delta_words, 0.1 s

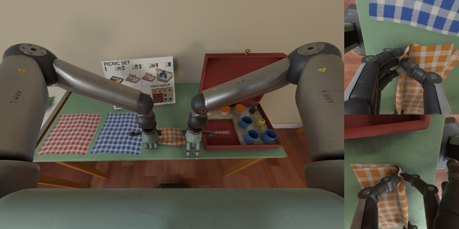R 103 645 268, 0 100 -2, -1 -2 -100, 4, tips 0 -14 145, 23 86 141, 0 7 146, -23 86 141. L -105 644 266, -1 100 -3, -1 3 100, 0, tips 0 6 142, 23 -5 145, 0 -12 147, -23 -5 145. Base. Head 0 54. Camera 669, 0 81 58, 100 0 0

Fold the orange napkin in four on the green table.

R down 1 near 4 open 28t500490500i500516488m500517500r500514491 L near 4 open 32t500520503i500483502m500488500r500483502 B500500500
